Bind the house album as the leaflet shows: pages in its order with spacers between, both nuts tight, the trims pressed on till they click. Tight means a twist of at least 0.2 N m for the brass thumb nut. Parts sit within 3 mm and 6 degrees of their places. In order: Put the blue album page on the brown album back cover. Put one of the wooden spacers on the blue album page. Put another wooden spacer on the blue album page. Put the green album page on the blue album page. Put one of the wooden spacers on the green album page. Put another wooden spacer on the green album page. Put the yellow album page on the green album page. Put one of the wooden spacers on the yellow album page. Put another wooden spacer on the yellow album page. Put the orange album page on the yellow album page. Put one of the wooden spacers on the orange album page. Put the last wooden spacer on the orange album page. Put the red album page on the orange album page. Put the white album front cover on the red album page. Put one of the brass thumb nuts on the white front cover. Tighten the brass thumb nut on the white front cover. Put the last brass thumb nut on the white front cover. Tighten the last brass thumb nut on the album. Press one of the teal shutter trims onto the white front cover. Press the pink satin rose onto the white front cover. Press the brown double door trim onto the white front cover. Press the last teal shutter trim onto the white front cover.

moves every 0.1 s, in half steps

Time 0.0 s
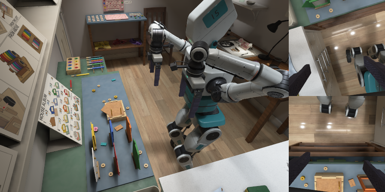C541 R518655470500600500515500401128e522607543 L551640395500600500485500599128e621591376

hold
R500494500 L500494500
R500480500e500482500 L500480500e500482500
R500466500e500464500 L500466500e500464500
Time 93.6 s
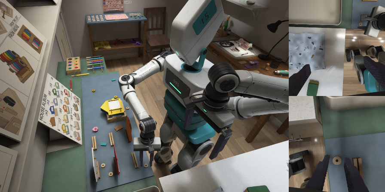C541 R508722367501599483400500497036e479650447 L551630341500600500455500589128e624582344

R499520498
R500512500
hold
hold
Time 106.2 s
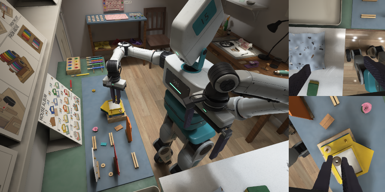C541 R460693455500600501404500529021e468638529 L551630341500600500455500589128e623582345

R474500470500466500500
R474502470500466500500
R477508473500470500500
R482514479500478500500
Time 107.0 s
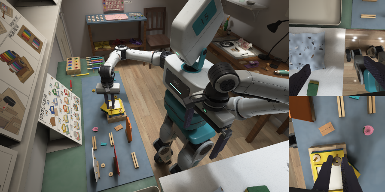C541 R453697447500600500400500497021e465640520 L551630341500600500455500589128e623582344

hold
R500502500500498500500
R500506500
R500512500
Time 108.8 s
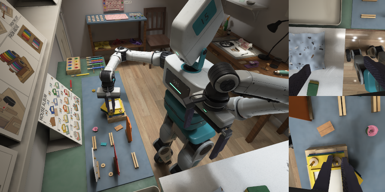C541 R453705447500600500400500496021e465643521 L551630341500600500455500589128e623582344

R498520501
R500512500
R500506500
hold
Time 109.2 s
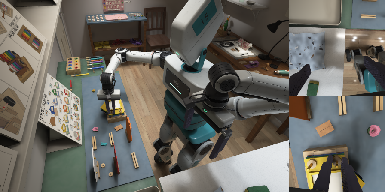C541 R453708447500600500400500496021e465644521 L551630341500600500455500589128e623582344

hold
hold
R500500500502500499510
hold
hold
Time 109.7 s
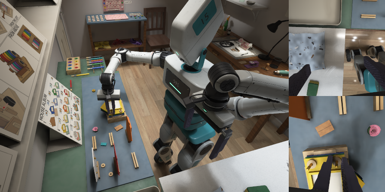C541 R453708447501600501400501496021e465644520 L551630341500600500455500589128e623582344

hold
hold
hold
R500494500
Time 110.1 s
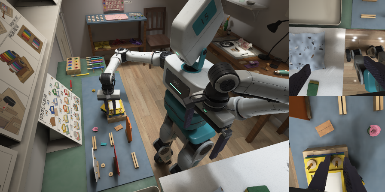C541 R453708447501600501400501496031e465644520 L551630341500600500455500589128e623582344

R502484499
R505466496496500500500
R509448492491498499500e503478512
R515442489484494498500e507476527
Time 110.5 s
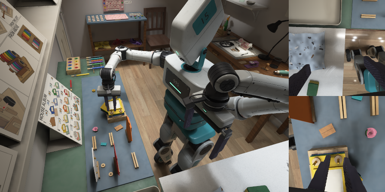C541 R454699445501600496400501495031e465641521 L551630341500600500455500589128e624581344

R524450485475492498500
R533464479470492496500
R535476476465490495500
R535484476465490495500
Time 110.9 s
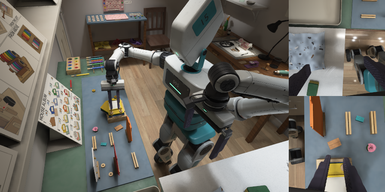C541 R462692441504596472401501488031e469641531 L551630341500600500455500589128e623582345

R535484476465490495500
R535484476465488495500
R535486476465488495500
R537486475465490495500
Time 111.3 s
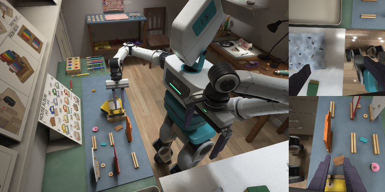C541 R470688436510585449402500479031e476643542 L551630341500600500455500589128e623582345

R535484476465490493500
R534488477467490495500
R530492478470490496500
R522498484477492497500
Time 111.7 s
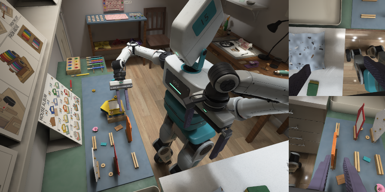C541 R477686431518570431404497472031e482645549 L551630341500600500455500589128e623582345

R512504493487496499500
R507506497
R502502499497500499500
hold
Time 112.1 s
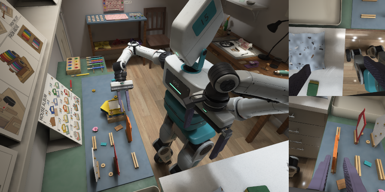C541 R478687430519567428404496472031e484646551 L551630341500600500455500589128e623582345

hold
hold
R502506495
R504510489
R506516484
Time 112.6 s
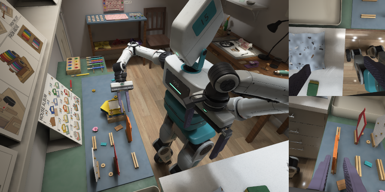C541 R478688429519567428404496472031e483647550 L551630341500600500455500589128e623582345

R507522480
R505518482
R502512488
hold
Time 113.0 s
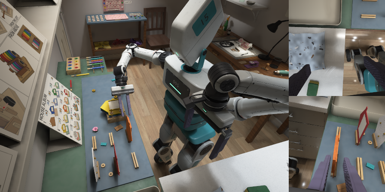C541 R479692425519567428404496471031e481649547 L551630341500600500455500589128e623582345

hold
R500500500
hold
R502500499500498500469
hold
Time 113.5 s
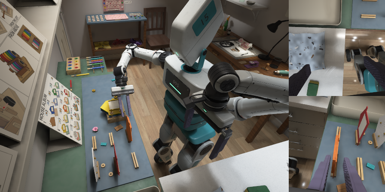C541 R479692425519567428404496471031e481649547 L551630341500600500455500589128e623582345

hold
hold
hold
hold
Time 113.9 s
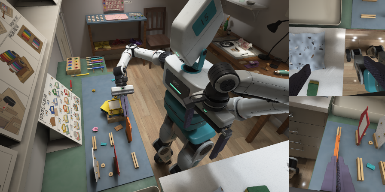C541 R479692425519567428404496471002e481649547 L551630341500600500455500589128e623582345

R500498500
R500490500
R498478501
R495462504498502496500
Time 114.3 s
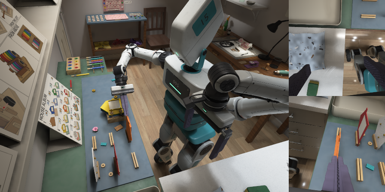C541 R479689425519567428404496471001e481648547 L551630341500600500455500589128e623582345

R491454508498506494500
R479464518494510487500
R468478527489514481500
R459492535485518476500
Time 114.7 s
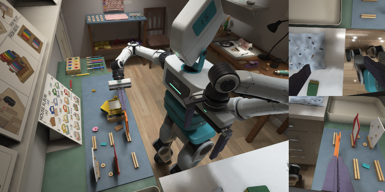C541 R475682429520562424403505478001e484646551 L551630341500600500455500589128e623582345

R456500539484522474500
R456504539486522473500
R455506537486520473500
R455506537486520473500
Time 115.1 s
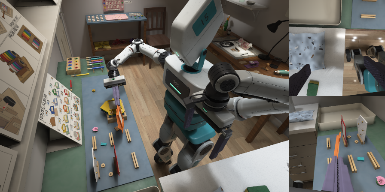C541 R465682437518549415403523492001e492644558 L551630341500600500455500589128e623582345

R457506536486522473500
R458504533484522474500
R459504531484522474500
R460504528486520473500
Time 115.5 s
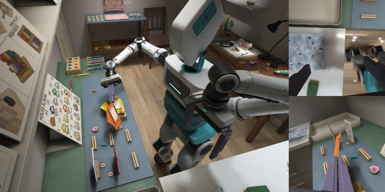C541 R455683445512535407410542504001e497642562 L551630341500600500455500589128e623582345

R462504527486520471500
R467504529486522471500
R474506531486522473500
R480506530486522473500
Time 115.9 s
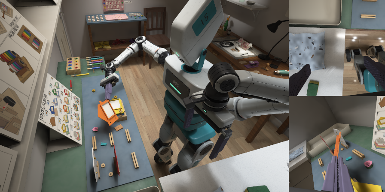C541 R448684452503523403422562512001e499641563 L551630341500600500455500589128e623582345

R487506532486520473500
R492506532484520474500
R496506532484522474500
R500506530486522473500
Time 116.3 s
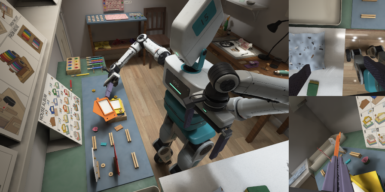C541 R446686459490513401439578516001e503638565 L551630341500600500455500589128e623582345

R502506530486520473500
R504504529484520472500
R507504527484520472500
R510504528486520473500
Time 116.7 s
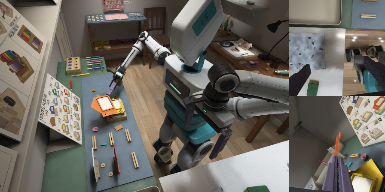C541 R446687466476505403460590514001e506634567 L551630341500600500455500589128e623582345

R514504529486520473500
R522510530484520474500
R529516531484520474500e521486508
R537520536486520473500
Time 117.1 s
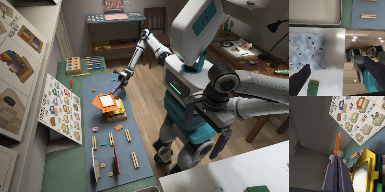C541 R451689472462501408482598509001e510630568 L551630341500600500455500589128e623582345

R545524539486520473500
R546528537489516479500
R539524529491512484500
R523518514494506492500
